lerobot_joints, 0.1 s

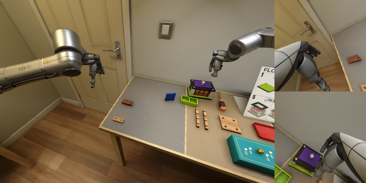R joints 99 73 -106 74 -88 46 -144, 749 -404 206, 1 -1 -100, 98 -18 1, 20, tips 16 25 122, 18 76 124, 7 47 80, -11 44 71. L joints 62 70 -47 131 60 -88 72, 603 241 239, 0 0 -100, -100 0 0, 104, tips 9 10 133, 25 -112 135, 7 -113 135, -11 -113 131. Torso joints 658. Camera 140 5 564, 75 5 -66, 7 -100 0
{"right_j1.pos": 99.1, "right_j2.pos": 73.2, "right_j3.pos": -105.7, "right_j4.pos": 74.4, "right_j5.pos": -88.0, "right_j6.pos": 45.8, "right_j7.pos": -144.1, "right_grip.pos": 20, "right_thumb_x.pos": 15.5, "right_thumb_y.pos": 25.1, "right_thumb_z.pos": 122.0, "right_index_x.pos": 17.6, "right_index_y.pos": 76.4, "right_index_z.pos": 123.7, "right_middle_x.pos": 7.0, "right_middle_y.pos": 46.9, "right_middle_z.pos": 80.4, "right_ring_x.pos": -10.7, "right_ring_y.pos": 43.8, "right_ring_z.pos": 70.9, "left_j1.pos": 62.5, "left_j2.pos": 69.6, "left_j3.pos": -47.0, "left_j4.pos": 131.2, "left_j5.pos": 60.2, "left_j6.pos": -88.4, "left_j7.pos": 71.7, "left_grip.pos": 100, "left_thumb_x.pos": 8.8, "left_thumb_y.pos": 9.9, "left_thumb_z.pos": 133.1, "left_index_x.pos": 24.9, "left_index_y.pos": -112.5, "left_index_z.pos": 134.8, "left_middle_x.pos": 6.5, "left_middle_y.pos": -112.5, "left_middle_z.pos": 135.3, "left_ring_x.pos": -11.4, "left_ring_y.pos": -113.2, "left_ring_z.pos": 131.3, "t1.pos": 657.6}

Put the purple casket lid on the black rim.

{"right_j1.pos": 101.5, "right_j2.pos": 75.7, "right_j3.pos": -105.3, "right_j4.pos": 78.0, "right_j5.pos": -88.0, "right_j6.pos": 48.7, "right_j7.pos": -143.2, "right_grip.pos": 20, "right_thumb_x.pos": 15.8, "right_thumb_y.pos": 25.0, "right_thumb_z.pos": 122.1, "right_index_x.pos": 17.8, "right_index_y.pos": 76.9, "right_index_z.pos": 123.6, "right_middle_x.pos": 7.1, "right_middle_y.pos": 46.9, "right_middle_z.pos": 79.7, "right_ring_x.pos": -10.7, "right_ring_y.pos": 43.7, "right_ring_z.pos": 70.3, "left_j1.pos": 62.5, "left_j2.pos": 69.5, "left_j3.pos": -47.0, "left_j4.pos": 131.1, "left_j5.pos": 60.2, "left_j6.pos": -88.4, "left_j7.pos": 71.6, "left_grip.pos": 100, "left_thumb_x.pos": 8.8, "left_thumb_y.pos": 9.9, "left_thumb_z.pos": 133.1, "left_index_x.pos": 24.9, "left_index_y.pos": -112.5, "left_index_z.pos": 134.8, "left_middle_x.pos": 6.5, "left_middle_y.pos": -112.5, "left_middle_z.pos": 135.3, "left_ring_x.pos": -11.4, "left_ring_y.pos": -113.2, "left_ring_z.pos": 131.3, "t1.pos": 657.5}
